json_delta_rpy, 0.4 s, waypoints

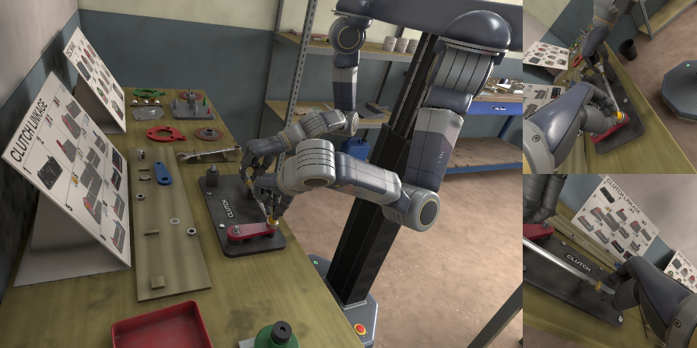R 429 -16 49, 38 0 -93, 93 -2 38, 6, tips 15 30 125, 16 57 125, 7 45 63, -10 43 56, -22 42 51. L 434 181 74, 2 -4 -100, 1 100 -3, 3, tips 15 -38 124, 24 -56 125, 6 -56 125, -10 -40 66, -22 -40 59. Base. Camera 741 694 527, -38 -77 -51, -92 36 15

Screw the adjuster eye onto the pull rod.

{"right": {"position": {"x": 1.2, "y": 0.1, "z": -4.2}, "rotation": {"roll": -0.1, "pitch": 0.5, "yaw": -0.1}, "grip": 0.08, "thumb": {"thumb_x": -0.2, "thumb_y": -2.0, "thumb_z": -0.1}, "index": {"index_x": -0.2, "index_y": 1.6, "index_z": -0.5}, "middle": {"middle_x": 0.1, "middle_y": -0.9, "middle_z": 0.2}, "ring": {"ring_x": 0.1, "ring_y": -0.9, "ring_z": 0.3}, "little": {"little_x": -0.2, "little_y": 0.2, "little_z": -0.1}}, "left": {"position": {"x": -0.9, "y": 1.2, "z": -10.7}, "rotation": {"roll": 0.6, "pitch": 1.0, "yaw": 0.0}, "grip": 0.11, "thumb": {"thumb_x": 0.1, "thumb_y": 0.1, "thumb_z": 0.0}, "index": {"index_x": -0.5, "index_y": 0.9, "index_z": 0.7}, "middle": {"middle_x": 0.7, "middle_y": -12.7, "middle_z": 7.0}, "ring": {"ring_x": 0.0, "ring_y": 0.1, "ring_z": 0.0}, "little": {"little_x": 0.6, "little_y": -0.1, "little_z": -0.4}}, "base": {"forward": 0.1, "left": 0.0, "turn_left": 0.0}}
